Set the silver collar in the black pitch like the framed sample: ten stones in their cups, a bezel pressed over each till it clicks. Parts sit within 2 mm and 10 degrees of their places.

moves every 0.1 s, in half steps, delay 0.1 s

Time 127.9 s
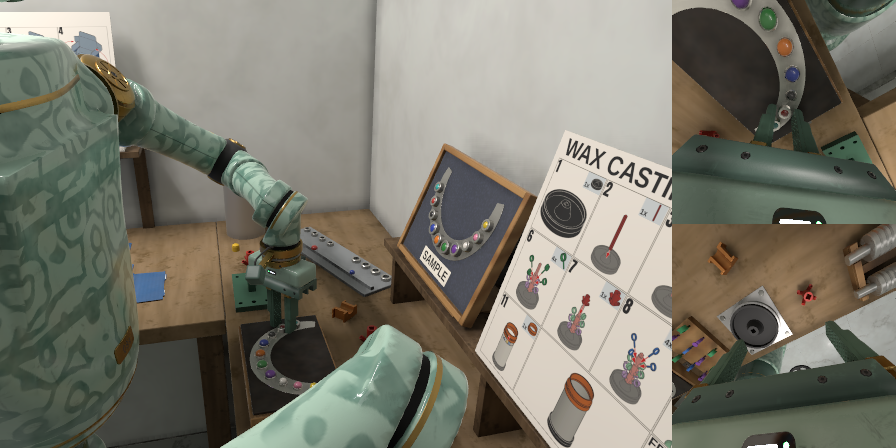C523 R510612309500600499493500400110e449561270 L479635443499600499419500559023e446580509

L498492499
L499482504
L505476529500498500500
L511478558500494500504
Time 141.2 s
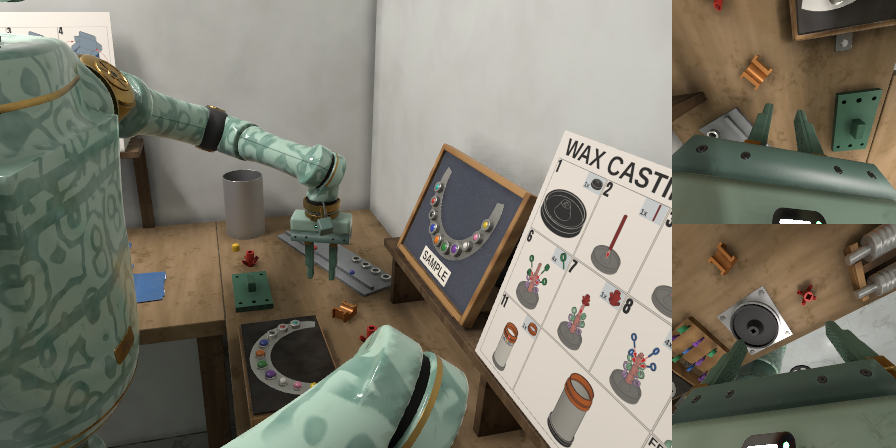C523 R510612309500600500493500400110e449561270 L497630482499600499401500512031e436566522

L570498575501486498500
L573502572500484500500
L575508568502484501500
L571518559503486499500
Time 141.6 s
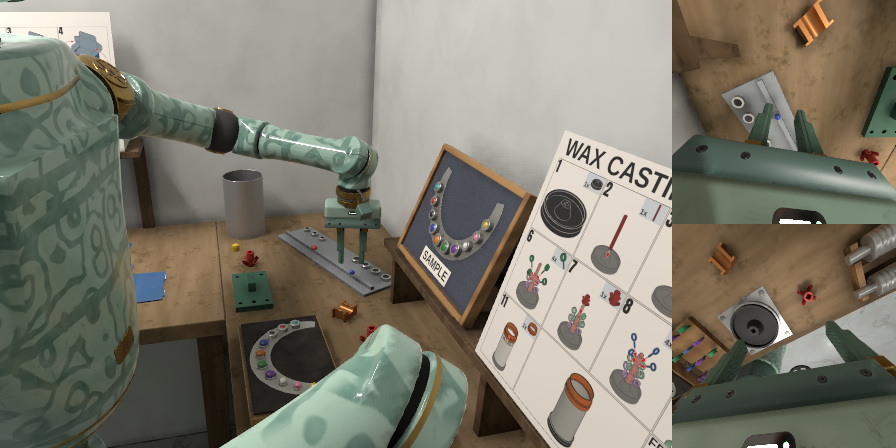C523 R510612309500600499493499400110e449561270 L512630499499600498400499500031e442567519

L562528548503490499500
L542532533503494499500
L522530516501496496500
L510518503
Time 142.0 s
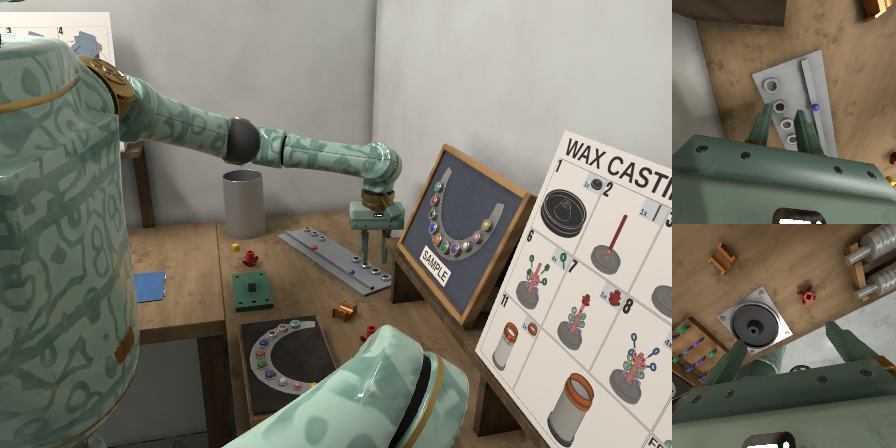C523 R510612309500600499493499400110e449561270 L524636508499600498400499494031e452570511

L502506501503500499500
hold
L499500497
hold
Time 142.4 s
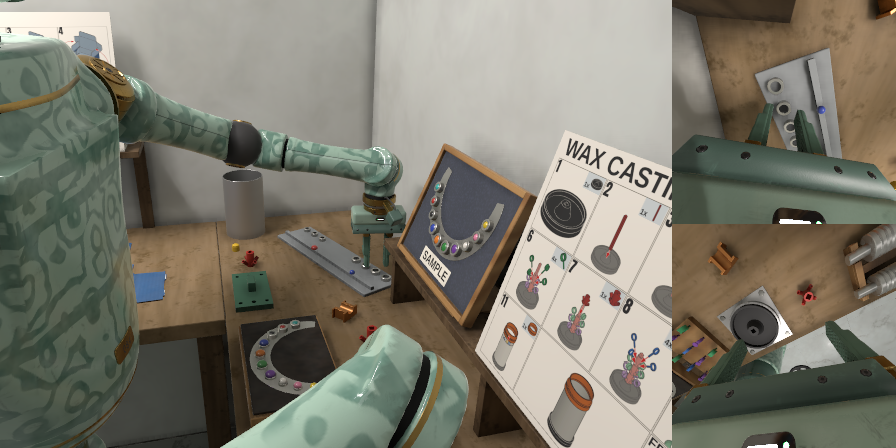C523 R510612309500600499493500400110e449561270 L525638509500600499400500493031e453571510

hold
hold
L500508500
L499516502
L499518502
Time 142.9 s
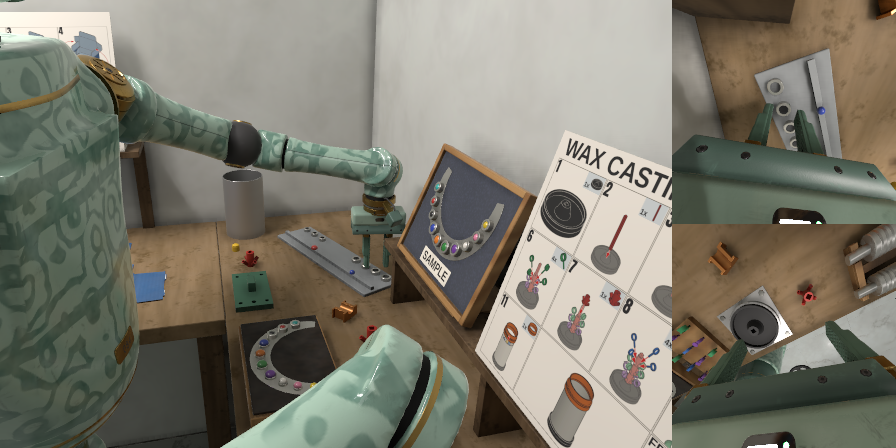C523 R510612309500600499493500400110e449561270 L524639509500600499400500493031e453571510

L499516502
L500510500
L500504500
hold
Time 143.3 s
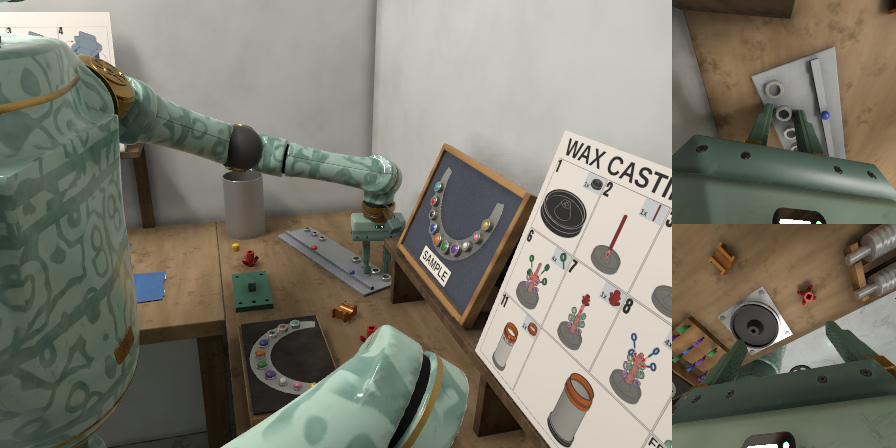C523 R510612309500600499493500400110e449561270 L525642509500600499400500493031e453573508

L498500499
L498500499500500500469
hold
hold
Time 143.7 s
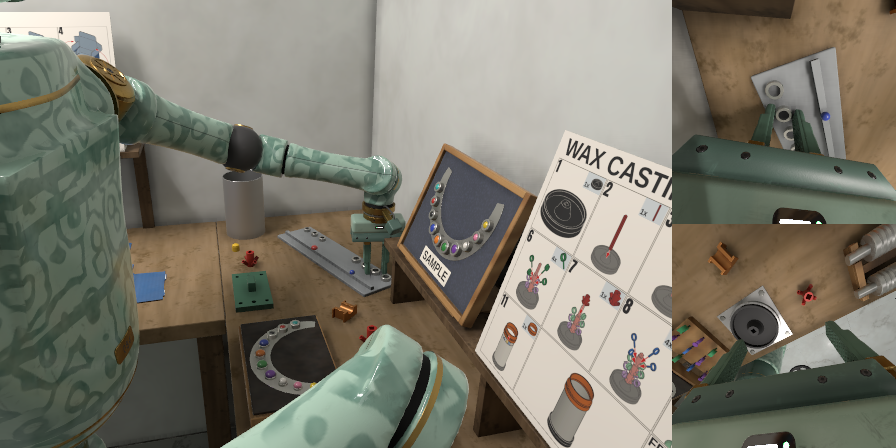C523 R510612309500600499493500400110e449561270 L524642509500600499400500493021e453573508

hold
L500498500
L500492500
L500484500
L500472500
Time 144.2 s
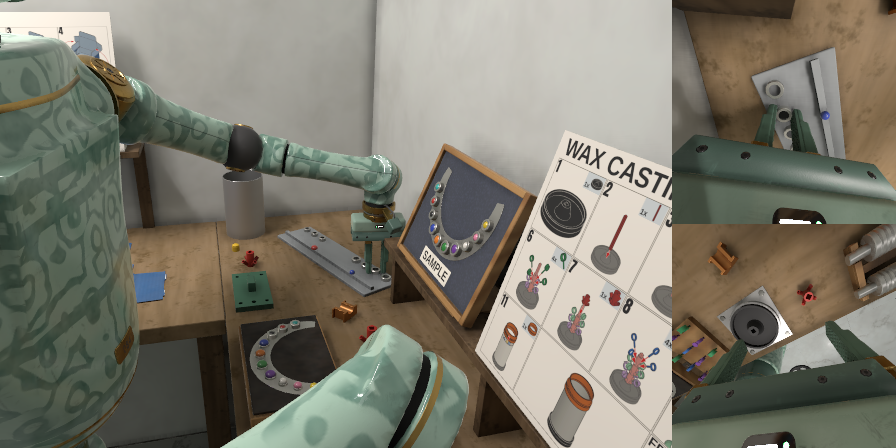C523 R510612309500600499493500400110e449561270 L525641509500600499400500493021e453573508

L498462499
L498474499
hold
L500500500
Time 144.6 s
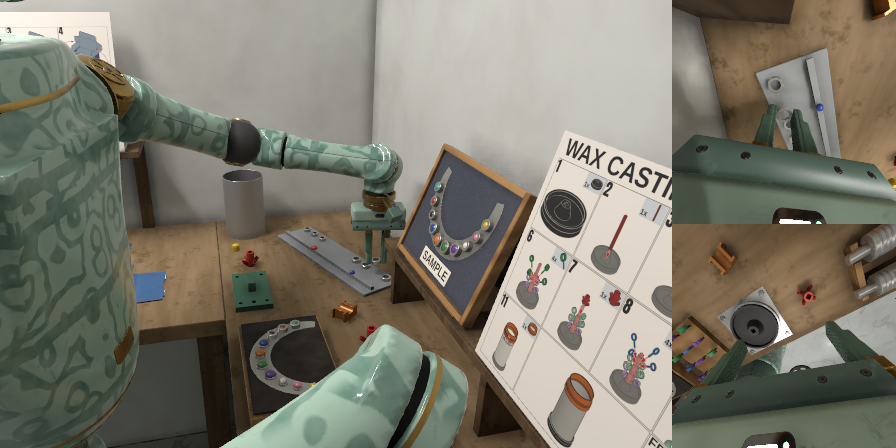C523 R510612309500600499493500400110e449561270 L524636509500600499400500493021e452570510

hold
L496496499
L488482492
L475470481
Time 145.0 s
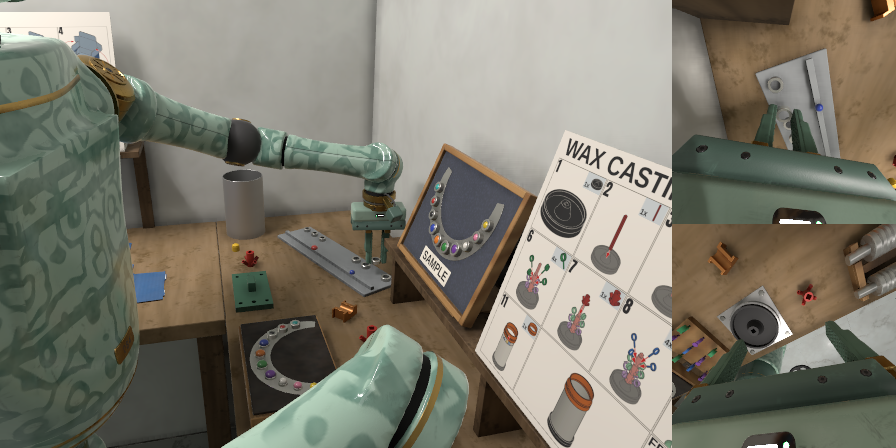C523 R510612309500600499493500400110e449561270 L524635508500600499400500493021e452570510

L453470464
L436478446
L428488437
L428496430
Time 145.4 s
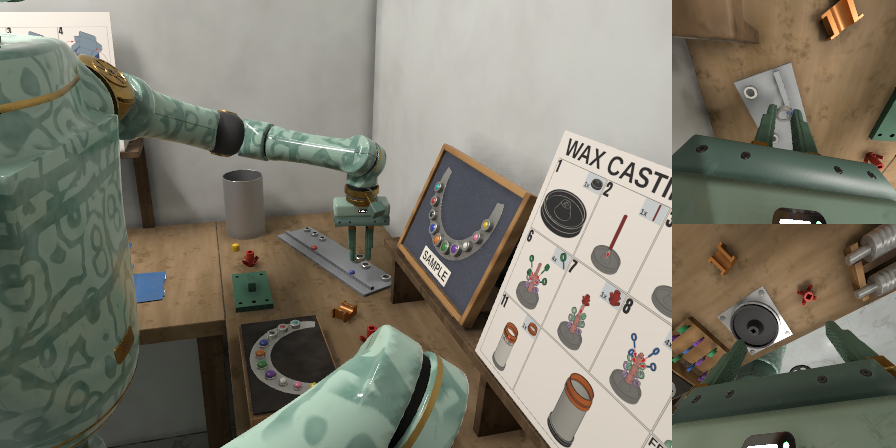C523 R510612309500600500493500400110e449561270 L513630499501600500400501493021e444568517

L429500427
L430500425
L433500422
L438500419
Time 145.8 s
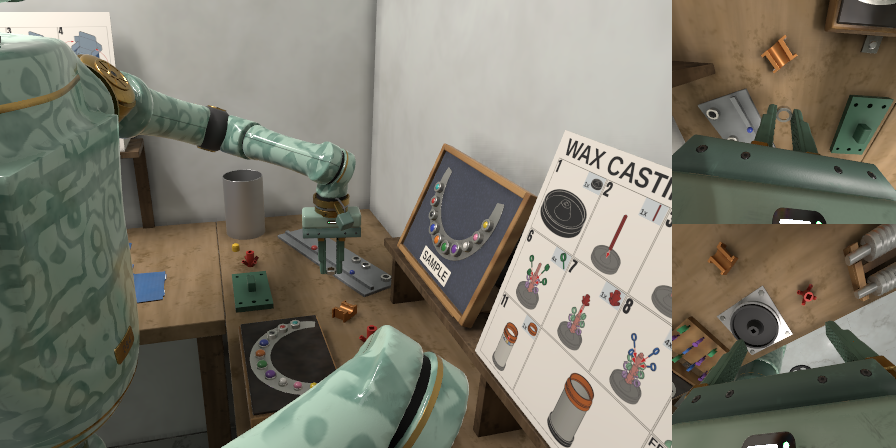C523 R510612309500600500493500400110e449561270 L498630483500600500400500493021e437566522

L441500416
L444500413
L449500410
L452500409
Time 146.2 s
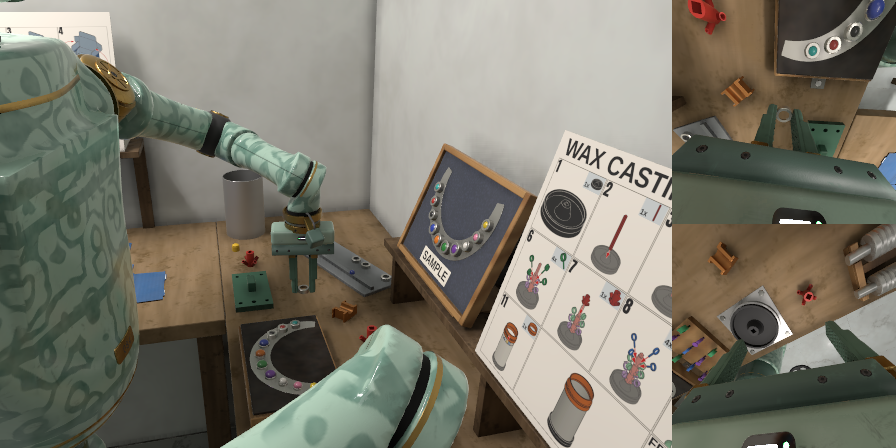C523 R510612309500600499493499400110e449561270 L486630464500600499400500493021e438568520

L454500409e531538462
L458498409
L463500412
L471504421
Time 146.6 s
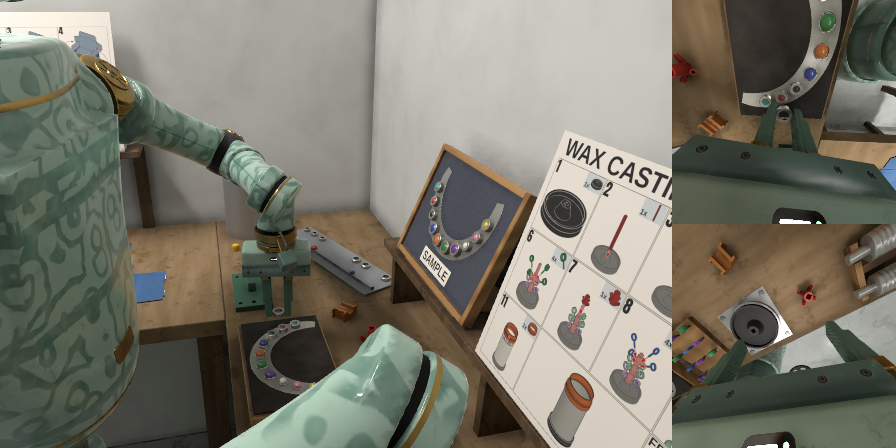C523 R510612309500600499493499400110e449561270 L476630444500600499400500493021e445576512

L479510443
L486512464
L493508483
hold
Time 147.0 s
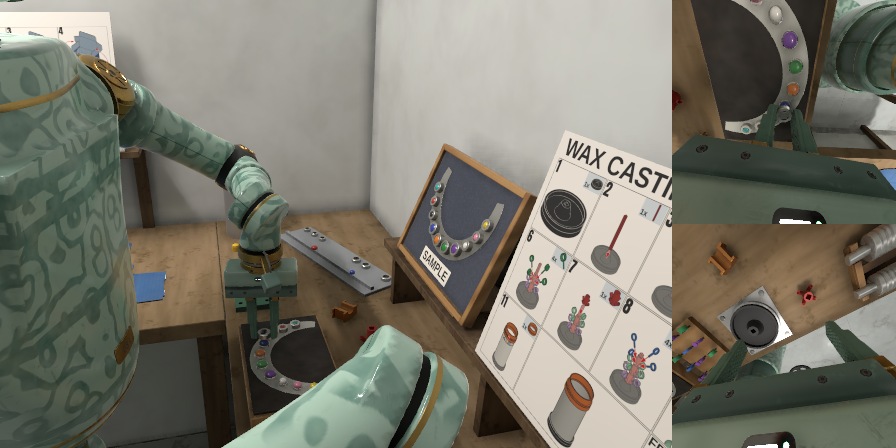C523 R510612309500600499493499400110e449561270 L472632433500600499400500493021e452581503

L500500500
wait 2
L500504500
L500510500
L499512502
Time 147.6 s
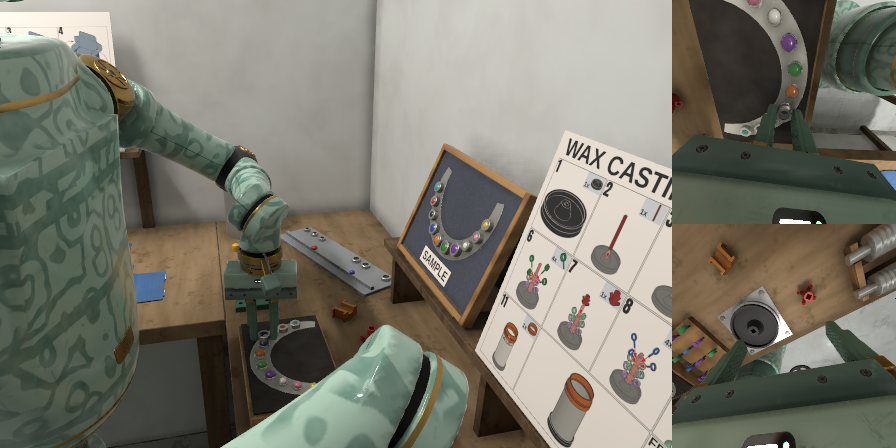C523 R510612309500600500493500400110e449561270 L472632433500600499400500493021e452582503

L497510501
L499504502
L499500502
L497500501
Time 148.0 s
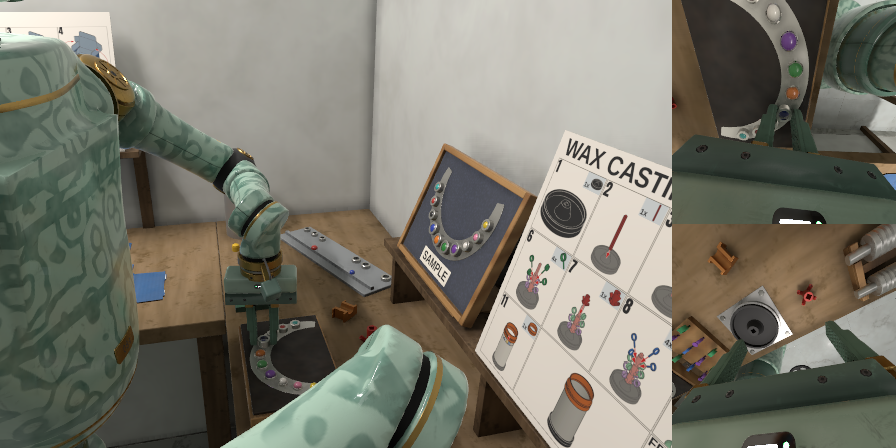C523 R510612309500600499493500400110e449561270 L472635433500600499400499493021e451583503

L496500499
L497500497
L499500496
L503500497
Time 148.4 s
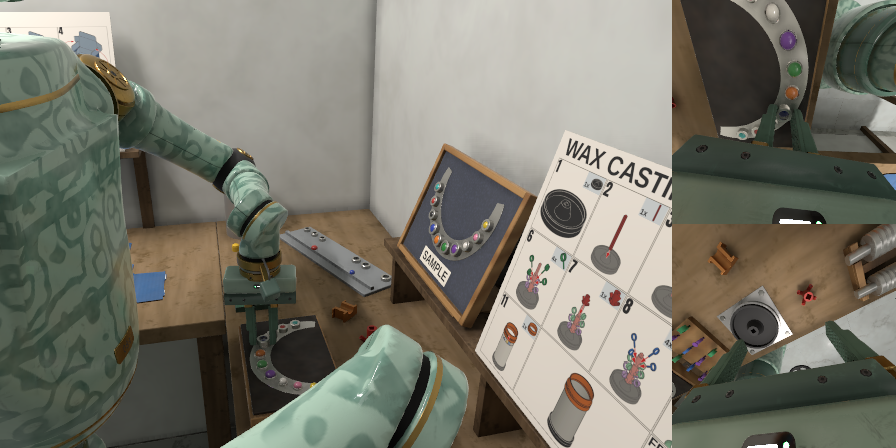C523 R510612309500600499493500400110e449561270 L472635433500600499400500493021e450583503

L504500499
L503500503
L503500505
L499500504
